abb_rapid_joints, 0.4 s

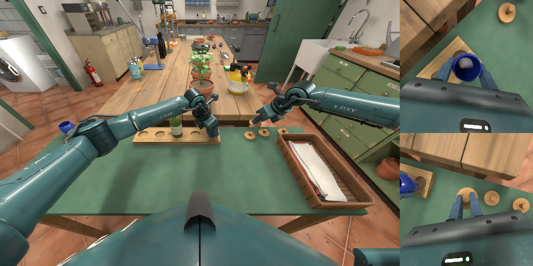R joints 91 56 -99 95 -97 52 13, 575 -257 916, 44 23 -87, 48 -88 1, 17. L joints 71 11 -77 74 -112 68 5, 558 -56 871, 24 -36 -90, -82 -57 0, 57. Torso joints 367. Base. Head 0 45. Camera 111 0 1297, 71 0 -71, 0 -100 0
T_ROB_R: MoveAbsJ [90.9,56.0,-99.4,94.9,-97.2,52.2,12.9], vmax, fine, tool0;
T_ROB_R: g_MoveTo 16.7;
T_ROB_L: MoveAbsJ [71.1,10.9,-76.6,73.9,-112.4,68.5,5.0], vmax, fine, tool0;
T_ROB_L: g_MoveTo 56.8;
Set_torso [367.1];
Set_base [0.0,0.0,0.0];
Set_head [0.0,45.0];

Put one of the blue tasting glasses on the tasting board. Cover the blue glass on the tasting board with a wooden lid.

T_ROB_R: MoveAbsJ [90.7,55.2,-99.2,95.0,-96.9,52.2,12.2], vmax, fine, tool0;
T_ROB_R: g_MoveTo 13.7;
T_ROB_L: MoveAbsJ [71.5,7.5,-76.5,66.7,-111.6,67.2,1.1], vmax, fine, tool0;
T_ROB_L: g_MoveTo 53.8;
Set_base [0.0,-0.1,0.0];
Set_head [0.1,44.8];
